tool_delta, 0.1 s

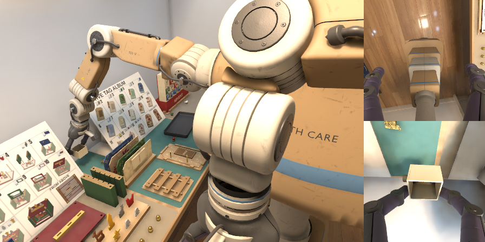R -465 577 827, -38 91 18, -44 -1 -90, 41, tips 0 -30 146, 0 28 147. L 48 343 178, 0 100 0, -80 0 60, 126, tips 0 75 146, 0 -74 147. Base. Camera 679, -2 49 87, 100 5 0

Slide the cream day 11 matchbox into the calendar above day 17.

R509485463505501511486t500508498i500489497 L500500500500500500500 B500500500
